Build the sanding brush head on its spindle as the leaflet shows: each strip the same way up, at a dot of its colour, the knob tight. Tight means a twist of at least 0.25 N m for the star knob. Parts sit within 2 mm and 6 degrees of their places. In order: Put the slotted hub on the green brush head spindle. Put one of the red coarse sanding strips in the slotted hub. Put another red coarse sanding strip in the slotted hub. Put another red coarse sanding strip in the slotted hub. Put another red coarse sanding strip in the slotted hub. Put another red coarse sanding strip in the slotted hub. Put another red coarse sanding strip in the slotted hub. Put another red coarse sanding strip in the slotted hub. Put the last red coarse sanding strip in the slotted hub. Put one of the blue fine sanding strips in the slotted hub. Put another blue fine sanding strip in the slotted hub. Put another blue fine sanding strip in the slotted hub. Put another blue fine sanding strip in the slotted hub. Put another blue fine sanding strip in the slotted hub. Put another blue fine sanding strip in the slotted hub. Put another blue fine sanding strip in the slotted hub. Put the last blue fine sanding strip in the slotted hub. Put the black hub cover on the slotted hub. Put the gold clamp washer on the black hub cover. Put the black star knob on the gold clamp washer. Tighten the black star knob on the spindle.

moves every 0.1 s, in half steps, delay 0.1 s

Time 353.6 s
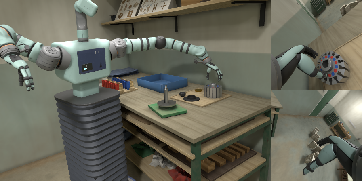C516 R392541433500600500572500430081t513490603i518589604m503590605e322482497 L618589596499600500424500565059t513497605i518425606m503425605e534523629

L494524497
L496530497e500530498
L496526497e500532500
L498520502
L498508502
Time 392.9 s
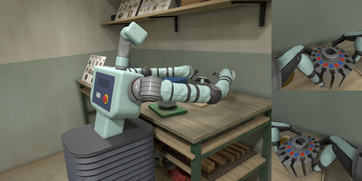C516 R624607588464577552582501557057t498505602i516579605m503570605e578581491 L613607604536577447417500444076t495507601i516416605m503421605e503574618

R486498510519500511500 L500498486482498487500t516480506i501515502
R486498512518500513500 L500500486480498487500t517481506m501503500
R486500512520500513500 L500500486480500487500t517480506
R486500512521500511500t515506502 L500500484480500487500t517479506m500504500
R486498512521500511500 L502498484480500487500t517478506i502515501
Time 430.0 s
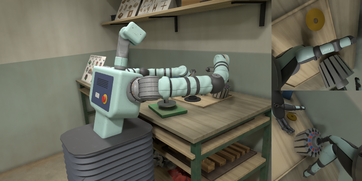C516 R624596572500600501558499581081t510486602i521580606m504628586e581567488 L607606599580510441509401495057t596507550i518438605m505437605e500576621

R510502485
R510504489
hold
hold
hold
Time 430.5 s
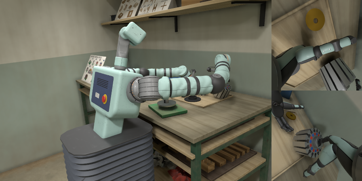C516 R625596571500600501558499581081t510487602i520577607m504628586e581567486 L607606599580510441509401495057t596507550i518438605m505437605e500576621

L500504498
L498496498
L500496498501504496500m503492499
L505498497501506496500m503495499
L515498496500510498500m504496498
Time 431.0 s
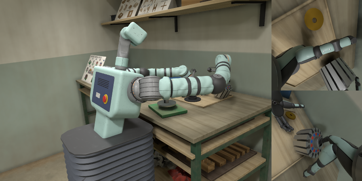C516 R626596571500600501559499581081t510487602i520577607m504628586e581567486 L608605599579510440508400494060t596507550i518438605m507432605e500575622

L521500493500516498500m504496498
R503504492 L526500490500518498500m504496498
L520502491500514498500m504497498
L505504491m504497498e540478421
L497504491m503496498e518490460
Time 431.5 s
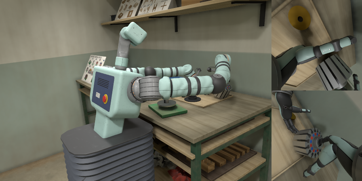C516 R625596571500600501559499581081t510487602i520577607m504628586e581567486 L613605598571509430506400493061t596507550i518438605m511429602e511572605

Lm503496498e506502489
L496506497498500500500m502496498
Le502508500
Lm502496497
hold
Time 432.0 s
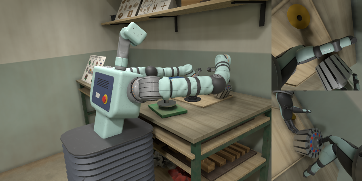C516 R625596571500600501559499581081t510487602i520576607m504628586e581567486 L613604597571510430507400493061t596507550i518439605m513428601e513570600

L494506497m502495497
Le498506502
hold
Lm501495497
hold
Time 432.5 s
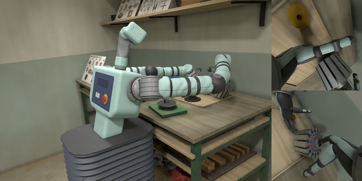C516 R625596571500600501559499581081t510487602i520576607m504628586e581567486 L613604597571510430507400493061t596507550i518440605m513428600e513570600

hold
L494500499e488516529
R501504494 L490494497m501495497e478522551
R499502494 L488496496m501496497e480518539
R495500491 L491498495498498498500m501497497e485512518
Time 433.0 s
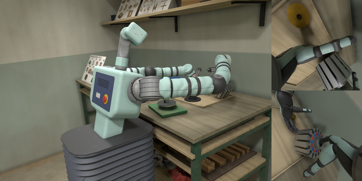C516 R625596571500600501559499581081t510487602i520576607m504628586e581568486 L613604597571509430507400493062t596507550i518439605m513425598e511572606

R494500489 L494500489498494498500m501497497e490512513
R496502489 L494504485500492500500m501497497
R498504490 L496506483498490500500m500497497
R497504491 L498508484498490500500
R497504491 L498510484498494500500m500497497
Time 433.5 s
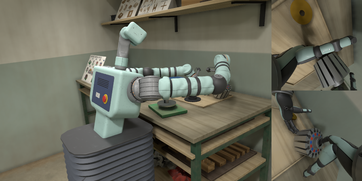C516 R623596570501600501559499581081t510487602i519576607m504628586e581567484 L613603594576509436506400493063t596507550i518440605m514423595e507574612

L498512486496496499500m500496497
hold
hold
hold
hold
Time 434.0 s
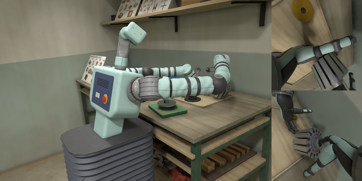C516 R623596569500600501559499581081t510487602i519575607m504628586e581567483 L613603593577510437507401492064t596507550i518440605m514423594e507573613

hold
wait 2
L496510497
L493506503
L491504507
L488500510
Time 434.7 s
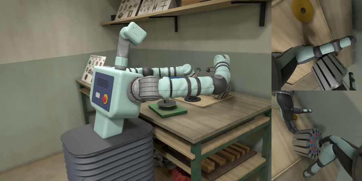C516 R623596569500600501559499581081t510487602i519575607m504628586e581568483 L613603594577510437506400493064t596507550i518440605m514423594e506574613

L486498512m501496497
L488496512
Lm501497497
Lm500497497
L496500499
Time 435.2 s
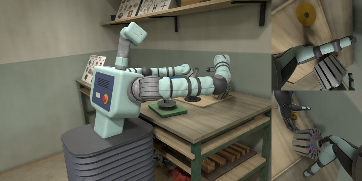C516 R623596569500600501559499581081t510487602i519575607m504628586e581567483 L611602596577508437506400495066t596507550i518438605m514420591e504574617

Lm500497497
hold
Lm500497497
Li500506500m495503504
Lm493505506
hold
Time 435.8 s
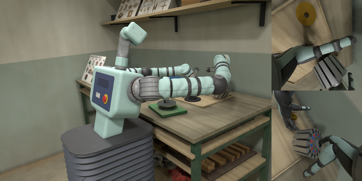C516 R623596569500600501559499581081t510487602i519575607m504628586e581567483 L611602596577508437506400495066t596507550i518439605m514419589e504574617

Lm496503503
Lm497502502
Lm497503502
Lm497503502
hold
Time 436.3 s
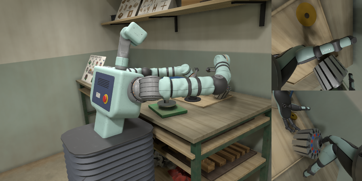C516 R623596569500600501559499581081t510487602i519575607m504628586e581567483 L611603596577508437506400495060t596507550i518444605m506425595e504574617

hold
hold
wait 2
L499498496
hold
hold
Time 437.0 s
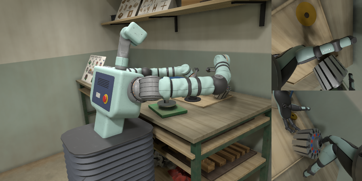C516 R623596569500600501559499581081t510487602i519575607m504628586e581567483 L611603596577508437506400495059t596507550i518444605m504427597e504574617

L496498497
hold
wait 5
Lm500507504
Lm499507504
Lm499507503
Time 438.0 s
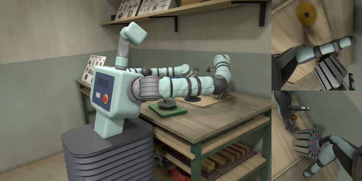C516 R623596569500600501559499581081t510487602i519575607m504628586e581567483 L611603596577508437506400495057t596507550i518444605m504431600e504575617

Lm499508503
Lm500508503
Lm500508502
Lm500508502
Lm500506502
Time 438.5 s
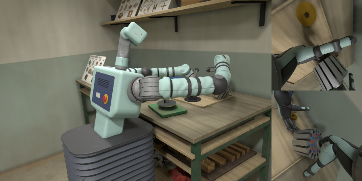C516 R623596569500600501559499581081t510487602i519575607m504628586e581567483 L611603596577508437506400495052t596507550i518444605m503441603e504575617

hold
hold
hold
L497498493500496500500
L498500488500494500500
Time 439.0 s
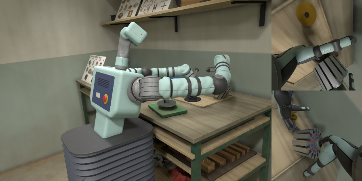C516 R623596569500600501559499581081t510487602i519575607m504628586e581567483 L611603596578508437506400495050t596507550i518444605m503446605e504575617

L498502484502492500500
L499502480502490500500
L499502480500490500500
L498500486500494500500
L497498491
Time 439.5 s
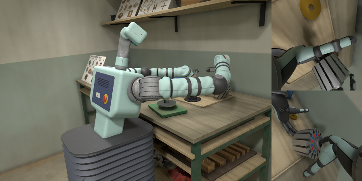C516 R623596569500600501559499581081t510487602i519575607m504628586e581567483 L611604592582508444507400495050t596507550i518444605m503446605e503574618

L496498497500498500500
hold
hold
L499496496
hold
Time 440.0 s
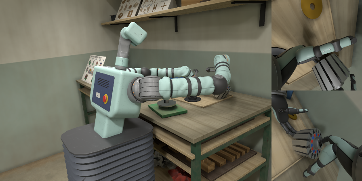C516 R623596569500600501559499581081t510487602i519575607m504628586e581567483 L611604592583508445507400495050t596507550i518444605m503446605e502574619

hold
hold
L498494498
L501490496
L501490494
L501490494
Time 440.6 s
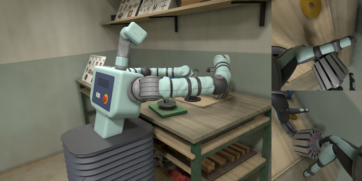C516 R623596569500600501559499581081t510487602i519575607m504628586e581567483 L612603591583508445507400495050t596507550i518444605m503446605e503574618

L501488494m501500500
L501488494m501500500
hold
L501494494500500500500m500502500
R499502496 Lm500503500
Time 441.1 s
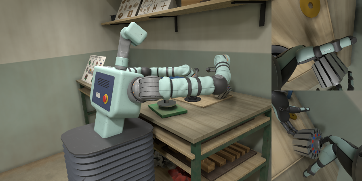C516 R624596569500600501559499581081t510487602i518575607m504628586e581567483 L612602591583509445507400495051t596507550i518444605m504444605e503573618

Lm499505500
Lm499506500
Lm499506500
hold
Li500502500m500500499
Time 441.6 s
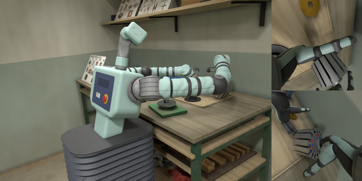C516 R624596569500600501559499581081t510487602i518575607m504628586e581567483 L612602591583509445507400495048t596507550i518444605m503449605e503573617

L496496497i500503500m501496499
Li500504501m502492499
Lm503491499
Li500504500m503492500
R499500496 Li499504499m501496502
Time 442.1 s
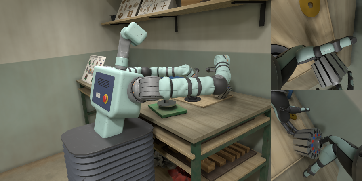C516 R624596569500600501559499581081t510487602i518575607m504628586e581567483 L612602591583509445507400495052t596507550i518444607m505442604e503573618

R498500498 L499494496i499503498m499503501
R494498501 Li499499499m498506501
R491494505 L499492496i500497499m498506500
R489490506 Li500497498m498506499
R485486508 L499490494i501498499m498511498
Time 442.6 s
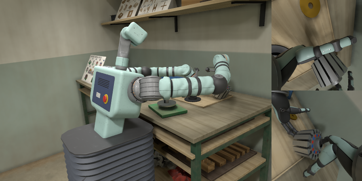C516 R623595570500600500559500580081t510487602i516572607m504628586e581567484 L612602591583509445508400495053t596507550i517443605m504440606e503573618

R482484510 L499488494i501501499m499513497
R482484512 L499486494i501503501m500513497
R482486510 L497484493i501508501
R483488508 Li500508501
R485490508 Li499508500
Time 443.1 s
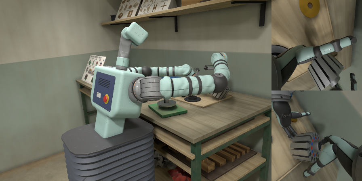C516 R621593572500600500560500580081t510487602i514570607m504628586e581565485 L612602591583510445508401494056t596507550i519439607m501438608e503572618

Li498511499
hold
L499484492
hold
hold
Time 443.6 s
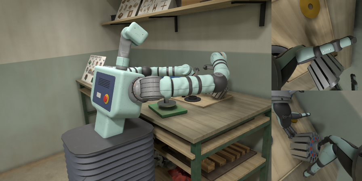C516 R620593572500600500560500580081t510486602i514570607m504628586e581565485 L612602591583510445508401494056t596507550i518440607m501438608e503572618

hold
hold
hold
R491496505 L499486492
R493496507 L501488494
R495496509 L501486496
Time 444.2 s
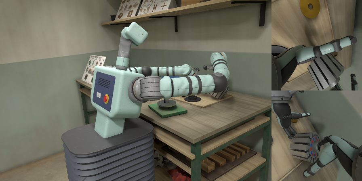C516 R620593572500600500560500580081t510486602i514570607m504628586e581565485 L612602591583510445508401494056t596507550i518440607m502439608e503572618

R496496512 L502486500498498498500m501512497
R498496514 L504486503498496498500
R500496516 L504486503
R500496516 L504486503499498496500i500510498
R500498514 L503484505498496498500m501510497
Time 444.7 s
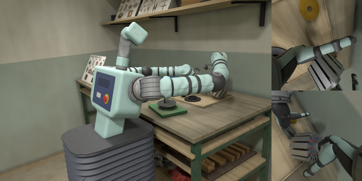C516 R622593575500600500560500580081t510486602i514570607m504628586e580565489 L613603593584510446509401494054t596507550i518440607m502440607e504572617

R500498514 L504486503496496497500i500511498
R498496512 L502486500
R495494509 L500486498498498498500m500509498
R495494507 L501486496m500508498
hold
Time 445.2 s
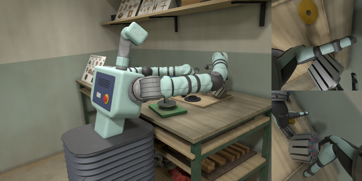C516 R624594578500600500560500580081t510486602i514570607m504628586e580565493 L614603596585510448509401495053t596507550i519441607m502442607e504572617

Lm500507498
hold
Lm501508498
hold
hold
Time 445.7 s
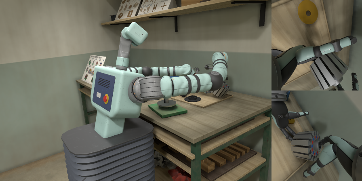C516 R624594578500600500560500580081t510486602i514571607m504628586e579565493 L615603596585510448509401495053t596507550i519442607m501441607e504572617

hold
Lm501507498
hold
hold
hold
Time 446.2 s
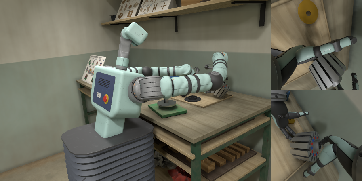C516 R624594578500600500560500580081t510486602i514570607m504628586e579565493 L615603596585510448509401495053t596507550i519442607m502441607e504572617

L497486493
L495484495
L490482497
L488480498i499510497
L488480498
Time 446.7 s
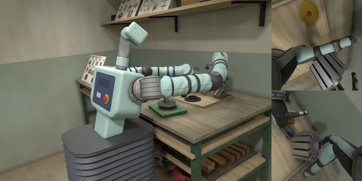C516 R624594578500600500560500580081t510486602i514571607m504628586e579565493 L614602596585510448509401495053t596507550i519442607m502441607e503572618

L488482498m500507499
L490482497m499506499
L493484495
L497486493i500507499m500508498
hold
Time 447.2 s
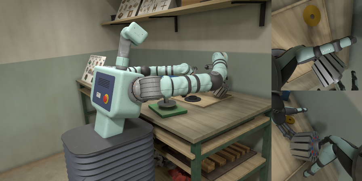C516 R624594578500600500560500580081t510486602i514571607m504628586e579565493 L611601597585510448509401495052t596507550i518444606m500441608e501572621

hold
hold
R487496504 L497492495498502498500
R483496508 L496496497
R480496509 L496498497498504498500
R480496509 L494498497
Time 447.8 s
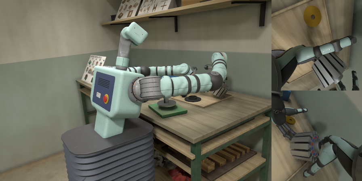C516 R623594579500600500560500580081t510486602i515571607m504628586e579565494 L611601597585510448509401495051t596507550i519445607m500442608e501572621

R480498509 L494498497499504496500
R481496507 L496496497499504496500
R483494508 L497492495
R483492508 L497486493498502498500
R483490508 L497484493
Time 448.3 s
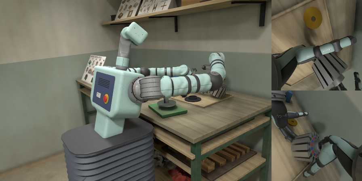C516 R621594581500600500560500580081t510486602i514571607m504628586e579565494 L610604598583509445508400494052t596507550i519444607m500442608e500574621

R481488507 L499482494498502498500
R478488509 L499482494498502498500
R480490509 L497480493i499508498m502513496
R478492509 L497478493499502496500
R478492509 Li499509498m502514496
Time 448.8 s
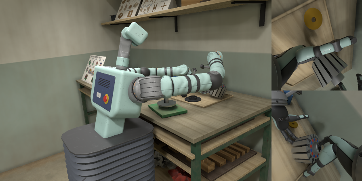C516 R618592582500600500561500580081t510486602i513573606m504628586e579564495 L609604598582510443508401494055t596507550i518441607m500439608e500574622

hold
hold
hold
hold
hold
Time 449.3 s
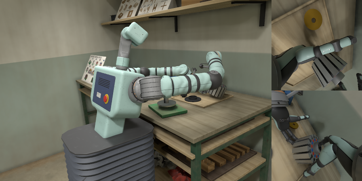C516 R618592583500600500561500579081t510486602i513573606m504628586e579564495 L609604599581510443508401494055t596507550i518440607m500439608e500574622

R485496504 L501480492
L501478492499502496500
R483494504 L501472492
R481490503 L501470490499502494500
R479484503 L502468488501502494500
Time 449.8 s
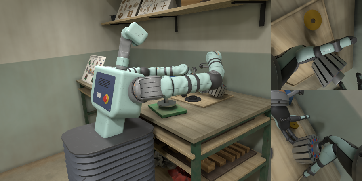C516 R617592583500600500561500579081t510486602i512573606m504628586e579564495 L609603599581511442508401493056t596508550i518439607m500438608e500574622

R479482503 L502466488501502494500
R479482503 L501466490499502492500
R481484503 L501470490499502494500
R481486505 L501472490499502494500
R483490504
